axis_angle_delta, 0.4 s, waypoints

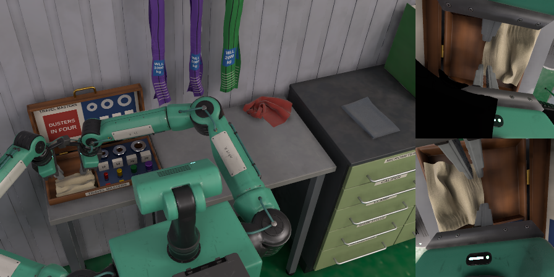R 641 152 28, 18 26 -95, 98 -5 17, 0. L 637 230 44, 14 -28 -95, -99 6 -16, 8. Base. Camera -528 221 1282, 65 -30 -70, -40 -92 3

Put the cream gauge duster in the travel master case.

right position: -0.1 0.0 -0.3; rotation: -0.12 0.98 0.14 0.2; gripper: 0.2
left position: -0.8 0.3 0.7; rotation: 0.11 0.99 0.00 5.1; gripper: 2.9
base: 0.0 0.0 0.0
